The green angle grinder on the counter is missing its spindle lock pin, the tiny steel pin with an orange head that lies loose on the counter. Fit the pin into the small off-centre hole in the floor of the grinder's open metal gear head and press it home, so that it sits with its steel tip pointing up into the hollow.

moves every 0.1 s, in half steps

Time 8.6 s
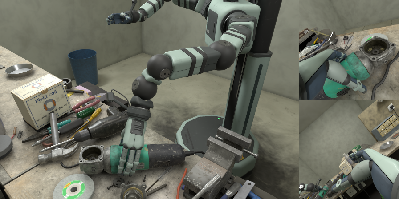C532 R462564538521493402402493480081t513490603i518589604m503590605r489590602e527549630 L479618361463593496489500599081t513510603i518411604m503410605r489410602e555567418

hold
hold
hold
L501496502
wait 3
Lt500497501i500503501m500503500r500504500
Lt500494501i500507501m500507500r500507500
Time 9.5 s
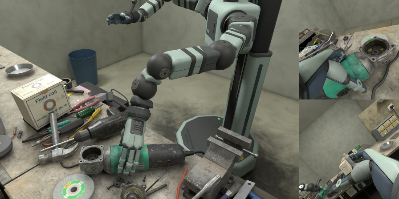C532 R462564538521493402402493480081t513490603i518589604m503590605r489590602e527549630 L479617361463593496489500599081t513509604i518412605m503412605r490412602e554567418

Lt500490501i500510501m500510500r500510500
Lt500489500i500511500m500511500r500510500
Lt500489500i500510500m500511500r500511500
Lt500489500i500510500m500512500r500511500
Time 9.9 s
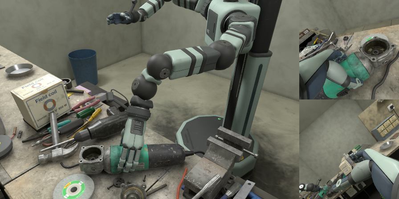C532 R462564538521493402402493480081t513490603i518589604m503590605r489590602e527549630 L479617361463593496489500599061t513498604i518423605m503425605r490425602e554567418

Lt500496500i500501500m500508500
Lt501487500i500506500m500501500r500501500
Lt502474498i500513500m500502499r500502500
Lt502465494i499519499m500505499r500504500
Lt502467495m500507499
Lt503467494i500521499m500510499
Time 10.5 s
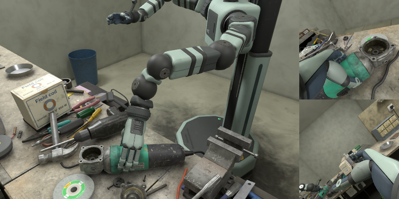C532 R462564538521493402402493480081t513490603i518589604m503590605r489590602e527549630 L479617362463593496490500599056t512494605i517424605m503426605r489426602e554567418

hold
Li500521498
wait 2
L508496504
L516496506
